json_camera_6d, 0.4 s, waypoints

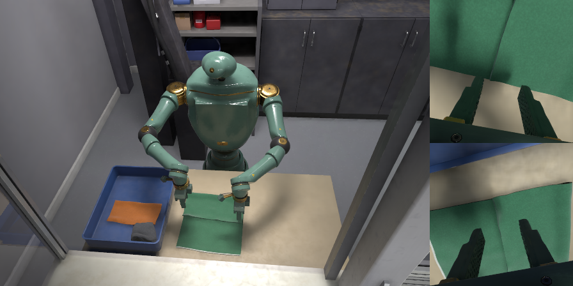R -143 272 1488, 5 72 69, 10 -69 71, 44. L 114 329 1484, 3 73 68, 11 -68 73, 44. Base. Camera 1334, -4 -73 -68
{"right": {"position": [-0.143, 0.272, 1.488], "rotation": [-0.993, -0.038, 0.108, 0.104, -0.692, 0.715], "gripper": 0.044}, "left": {"position": [0.114, 0.329, 1.484], "rotation": [-0.994, -0.049, 0.101, 0.108, -0.678, 0.727], "gripper": 0.044}, "base": [0.000, 0.000, 0.000]}

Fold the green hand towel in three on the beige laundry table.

{"right": {"position": [-0.143, 0.273, 1.488], "rotation": [-0.993, -0.037, 0.108, 0.104, -0.692, 0.715], "gripper": 0.044}, "left": {"position": [0.114, 0.329, 1.484], "rotation": [-0.994, -0.049, 0.102, 0.108, -0.678, 0.727], "gripper": 0.044}, "base": [0.020, -0.008, 0.002]}
